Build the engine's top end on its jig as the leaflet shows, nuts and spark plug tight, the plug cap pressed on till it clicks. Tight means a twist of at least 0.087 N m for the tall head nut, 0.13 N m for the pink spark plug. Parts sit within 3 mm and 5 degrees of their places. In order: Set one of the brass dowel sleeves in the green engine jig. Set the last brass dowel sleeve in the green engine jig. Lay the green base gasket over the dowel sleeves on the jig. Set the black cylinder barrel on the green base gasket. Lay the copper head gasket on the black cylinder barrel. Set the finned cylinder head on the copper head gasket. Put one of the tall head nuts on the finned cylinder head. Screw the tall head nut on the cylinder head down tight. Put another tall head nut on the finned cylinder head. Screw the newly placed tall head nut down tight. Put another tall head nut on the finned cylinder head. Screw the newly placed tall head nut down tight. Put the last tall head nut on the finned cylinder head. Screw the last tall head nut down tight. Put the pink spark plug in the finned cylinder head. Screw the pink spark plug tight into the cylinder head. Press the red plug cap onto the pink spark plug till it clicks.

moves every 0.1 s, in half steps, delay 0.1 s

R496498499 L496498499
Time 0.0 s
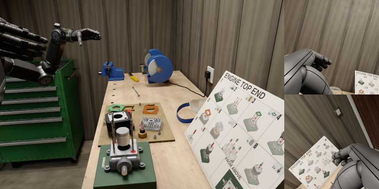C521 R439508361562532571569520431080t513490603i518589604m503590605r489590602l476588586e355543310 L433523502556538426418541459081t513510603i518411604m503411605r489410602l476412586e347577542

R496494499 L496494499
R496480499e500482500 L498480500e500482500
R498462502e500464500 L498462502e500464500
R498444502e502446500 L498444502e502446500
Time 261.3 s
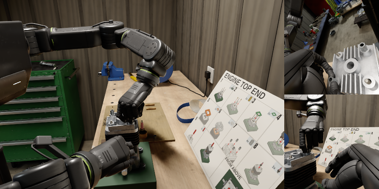C521 R480572347495562578586464535011t513527605i518551605m503551605r490552602l477553592e395555273 L488569376499600500576500565001t515472590i517454592m506463553r492464547l482465543e468516451

L499498504500496500500t499500500i501500500r500501500
L499498504500482500500t500501500i499498500
L499498504500460500500t500502500i500498500
L499500504500428498500i500498500e489476555
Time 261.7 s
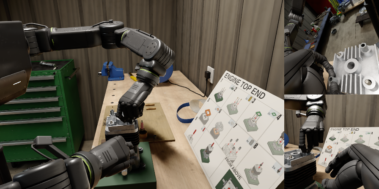C521 R480572347495562578586464535011t513527605i518551605m503551605r490552602l477553592e395555273 L488569376499600500570500571004t515474590i518452593m506463553r492465547l482465543e467515453

L501500504500396498500t500503500i500497500
L501498504500372498500t500502500
L499498504500362500500t500499500i500496500m500500502r500500501l500500501e473406545
L498496502498372500500t500499500
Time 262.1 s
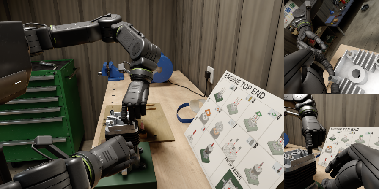C521 R480572348495563578586464535011t513527605i518551605m503551605r490552602l477553592e395555273 L489570377500600502513498599007t515476590i518449593m506463554r492465547l482465543e464506464

L498496502496392499500t500499500i499498499m500501503r500501503l500501503e466356465
L498496502496410499500i498499499m500501504e466366438
L497496505498420500500m500500505l501501504e473404444
L493500507500408502500i498500500m500500505r500500504e495482483
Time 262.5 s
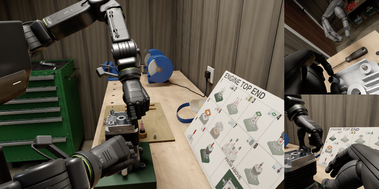C521 R480572347495562578586464535011t513527605i518551605m503551605r490552602l477553592e395555273 L489569377500600501457499590007t515475590i516447592m506464558r492466550l482466547e459484457

L496498507500386500500r500500504l501501502e515530497
L501496506498366498500l500500501e523540476
L505494505499356494500r500500502l500500501
L500496502499354496500l500500501e512498398
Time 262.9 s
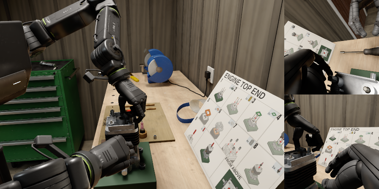C521 R480572348495563578586464535011t513527605i518551605m503551605r490552602l477553592e395555273 L489569378498600500409498542007t515475590i515447592m506464562r492466554l482467549e461488454

L496498501501354496500m500500501e506494381
L492498500502354498500e487474361
L491498502504354499500t500499500e469466347
L493498503504386499500e462464372
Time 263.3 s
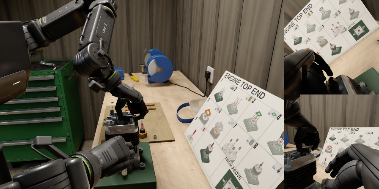C521 R480572347495562578586464535011t513527605i518551605m503551605r490552602l477553592e395555273 L488570378499600499408499461007t514475591i515447592m506464562r492466555l482467550e460485433

L493496503502432498500
hold
hold
hold
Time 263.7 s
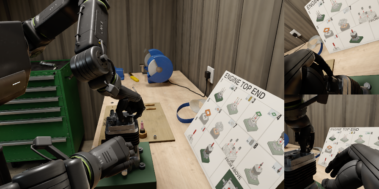C521 R480572347495562578586464535011t513527605i518551605m503551605r490552602l477553592e395555273 L488569378500600500423500436006t515474591i515447592m506464562r492466555l482467550e457482424

hold
L498500500t500501500i500504500
L500500500500504500500i500505500
L500500502500506500500i500505500
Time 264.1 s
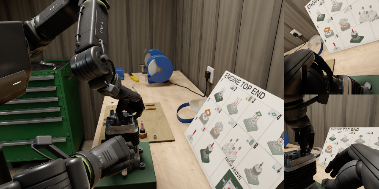C521 R480572347495562578586464535011t513527605i518551605m503551605r490552602l477553592e395555273 L488569378500600500423500436006t515475591i515450592m506464562r492466555l482467550e457482424

L499500504500510500500i501506500
L499498504500524500500i501505500
L499498504500546500500t500499500i500502499
L500498502500582500500t500496499i500502498m500500499e515502568
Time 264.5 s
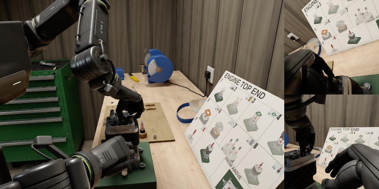C521 R480572347495562578586464535011t513527605i518551605m503551605r490552602l477553592e395555273 L488569378500600500416500446004t515475591i516454593m506464562r492466555l482467550e457481426

L500500500500614500500t501493497i501505496m500500497r500500498l500500498e527520609
L500500500498634500500t501492496i502507495
L500498500498642502500m500500497r500500498l501500498e519540640
L498498500498644500500t500492497i501508496m500500497r500500498l501499498
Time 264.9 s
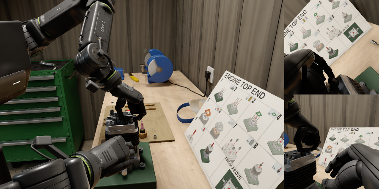C521 R480572348495563578586464535011t513527605i518551605m503551605r490552602l477553592e395555273 L489569378499600501401499512001t515473590i517455591m506464559r492466553l482467548e460484444

L498498500498644500500r500500498e503546619
L496498501498632500500t501492497m500500497r500500498l500500498
L498498502498616502500r500500498l500500498e496518550
L498498502496602499500
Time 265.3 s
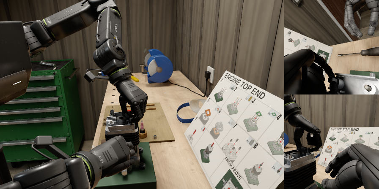C521 R480572347495562578587464535011t513527605i518551605m503551605r490552602l477553592e395555273 L488570377499600502437498578001t515472590i516453592m506463556r492466550l482466545e460489459

L500498500496598499500t501494497m500500498r499500498l500500498
L500498500496598499500
L498498500498602502500
L498498502498616502500i501509495m500499499r500499499l500499499
